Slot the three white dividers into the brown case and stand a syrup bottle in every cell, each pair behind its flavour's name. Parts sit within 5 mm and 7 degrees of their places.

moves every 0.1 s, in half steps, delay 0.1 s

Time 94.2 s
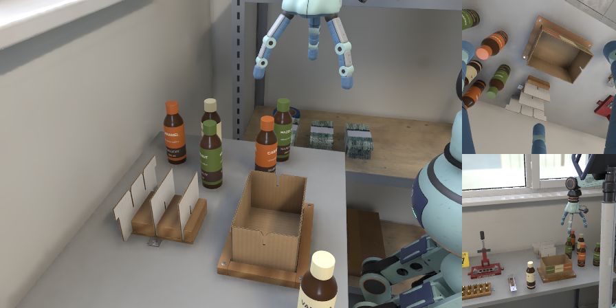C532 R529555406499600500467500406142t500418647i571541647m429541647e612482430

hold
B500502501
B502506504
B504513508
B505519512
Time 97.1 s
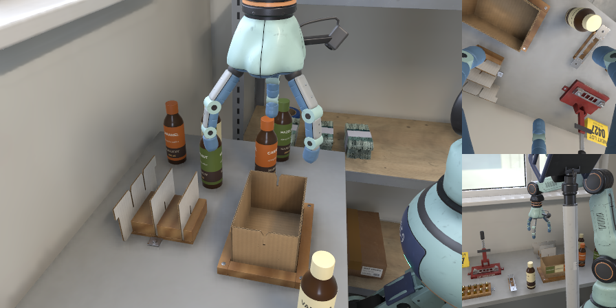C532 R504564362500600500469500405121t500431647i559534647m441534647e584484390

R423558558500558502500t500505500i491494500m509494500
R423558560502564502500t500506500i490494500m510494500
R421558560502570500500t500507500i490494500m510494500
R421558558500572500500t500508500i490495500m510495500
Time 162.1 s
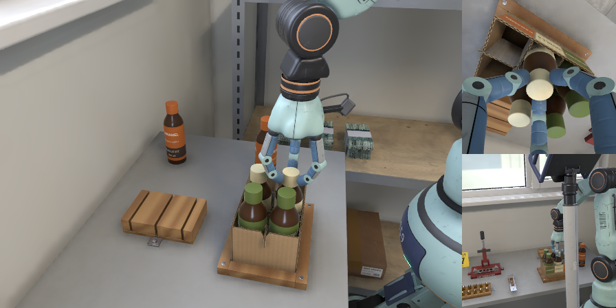C532 R523596386499600500476500403029t500479647i520512646m480512647e593482395

hold
Rt500498500m500501500
R500496500t500496500i503502500m497502500
R498480502t500496500
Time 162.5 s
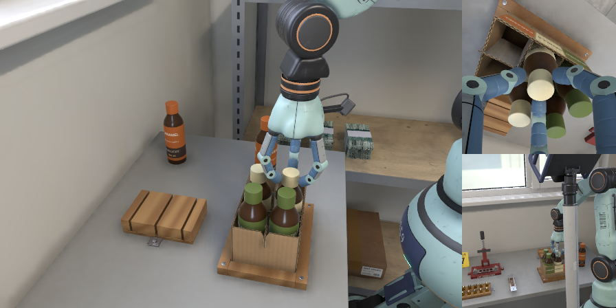C532 R523596386499600500476500403036t500474647i522513646m477513647e593482395

R492462508
R474456533
R449460559
R432470578
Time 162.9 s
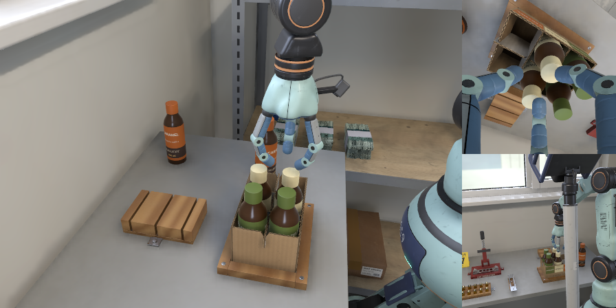C532 R518587393499600500476500403042t500471647i525515646m475515647e593482396

R425478590
R421484594
R421490594500500500500
R421496594
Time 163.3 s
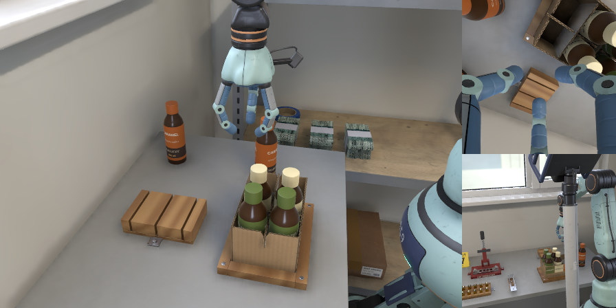C532 R501583413500600499476499403042t500471647i525515646m475515647e579486399

R419498596
R419502594
R421504594
R421508594
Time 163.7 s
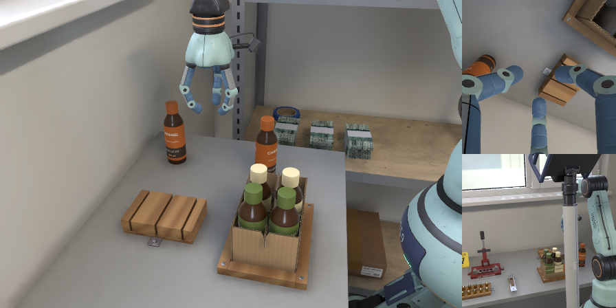C532 R483583434500600499476499403042t500471647i525515646m475515647e562496408

R421510594
R423514590502500500500
R428516582
R443516563
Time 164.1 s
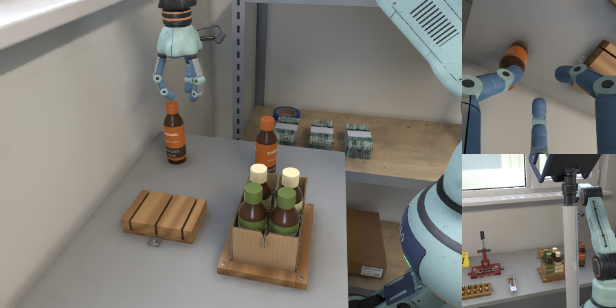C532 R467585454501600499476499403042t500471647i525515646m475515647e545514420

R464514542
R483508521
R494502506
hold
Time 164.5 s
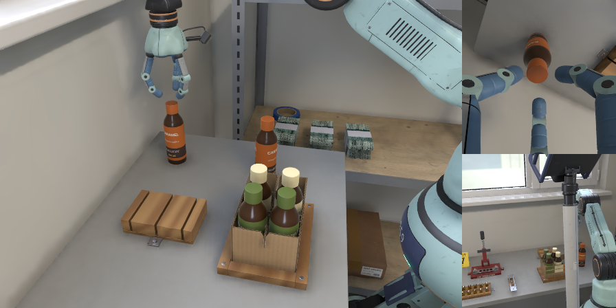C532 R462587460500600500476500403042t500471647i525515646m475515647e541522424

hold
R498518502
R496536504t500501500m501499500
R496540502i500499500
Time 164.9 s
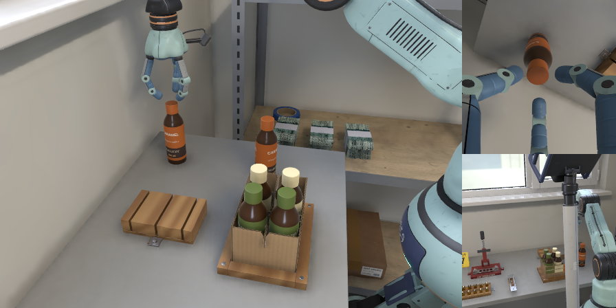C532 R462591460500600500476500403042t500471647i525515646m475515647e540523424

R498534500i501500500
R500526500t500506498i494496498m506496498
R500516500t500505500i496498500m504498500
Rt500505500m504498500
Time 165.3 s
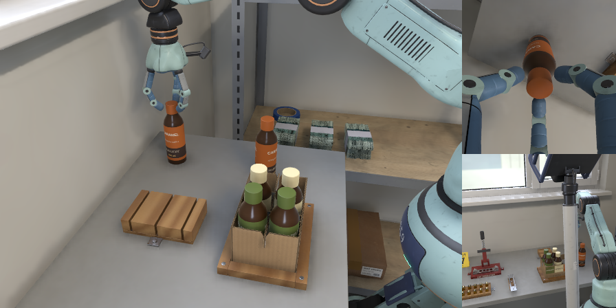C532 R461597461500600500476500403033t500476646i522512645m479512646e539524425

Rt500503501i498499501m503499501
Rt500504500i497498500m503498500
Rt500505500i496498500m504498500
Rt500503500i496498500m500499500
Rt500503499i497498499m504498499
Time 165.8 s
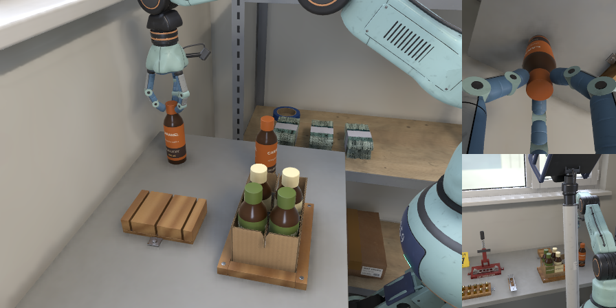C532 R461597461500600500476500403027t500480647i519511647m481511647e539524425

Rt500510495i489493494m513492493
Rt500513493i484491491m518490490
Rm517490491
R502496500
R504480496m515491492
R509460489t500513494i484491492m517490491
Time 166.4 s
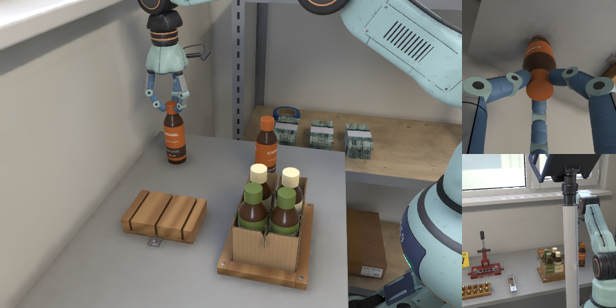C532 R462597460500600500476500403024t500481646i518510646m482510646e540523424

R526444471t500514493i482490490m519489489
R547438449498500500500t500516492i480489488m521488487
R561438433496500498500t500517492i479488488m522487487
R568442424496500496500
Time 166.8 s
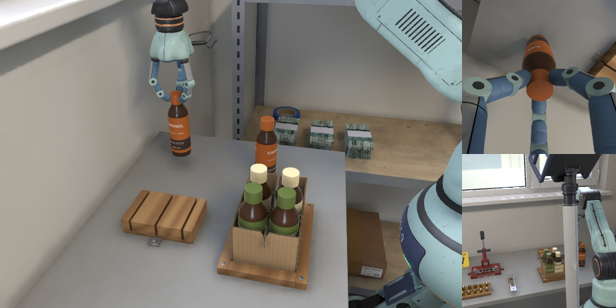C532 R469585452500600499476499403024t500481646i518510646m482510646e549509417

R570450424496500496500
R572456422494500496500
R574458420494500494500
R572462420494500494500
